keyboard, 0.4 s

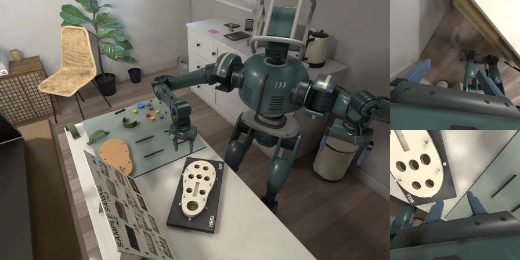R -65 768 809, -1 100 -1, -98 -1 20, 57. L 489 624 619, 0 100 0, -83 0 55, 110. Base. Camera 876, -1 63 77, 100 2 0

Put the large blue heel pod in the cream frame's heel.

R> a48 r2 w81 e2
